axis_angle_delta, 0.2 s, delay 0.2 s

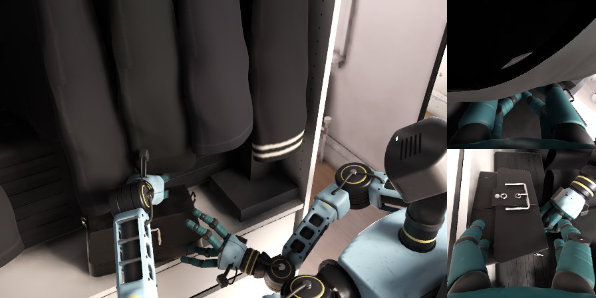R 410 302 108, 79 60 13, -10 -8 99, 112, tips 19 -66 131, 19 66 131, -19 66 131, -19 -66 131. L 539 333 194, 69 -49 -53, -58 -82 0, 0, tips 19 3 130, 19 -6 132, -19 -5 132, -19 4 132. Camera -297 642 956, 68 -41 -60, -51 -86 1

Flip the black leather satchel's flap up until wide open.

right position: 0.0 0.0 0.0; thumb: 0.0 0.0 0.0; index: 0.0 0.0 0.0; middle: 0.0 0.0 0.0; ring: 0.0 0.0 0.0
left position: 0.0 0.0 -1.2; rotation: 0.33 0.93 -0.19 0.1; thumb: 0.0 -3.0 -2.3; index: 0.0 4.5 -4.1; middle: 0.0 4.3 -4.1; ring: 0.0 -4.3 -4.1
